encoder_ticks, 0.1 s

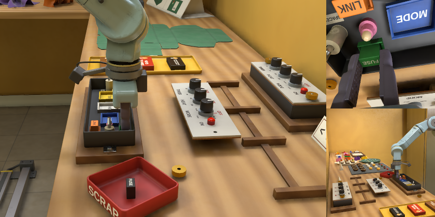R joints 15 36 10 96 -23 57 -16, 591 -72 52, 1 0 -100, 1 100 0, 23. Torso joints 431. Camera 571 -777 398, 12 90 -42, 99 -12 3
2218,2459,2167,3139,1788,2692,1865,23,431

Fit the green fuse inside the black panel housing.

2217,2464,2166,3140,1789,2685,1868,17,431
